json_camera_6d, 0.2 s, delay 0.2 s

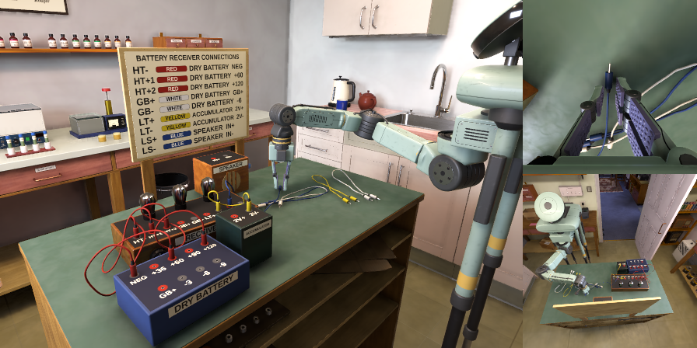R 68 34 1216, 0 94 34, 100 3 -6, 18. Base. Camera 482, 1 -94 -35
{"arm": {"position": [0.068, 0.034, 1.216], "rotation": [0.066, -0.344, 0.937, 0.998, 0.027, -0.060], "gripper": 0.018}, "base": [0.000, 0.000, 0.000]}

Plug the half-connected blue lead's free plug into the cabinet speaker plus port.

{"arm": {"position": [0.068, 0.044, 1.219], "rotation": [0.065, -0.344, 0.937, 0.998, 0.027, -0.060], "gripper": 0.018}, "base": [0.000, 0.000, 0.000]}
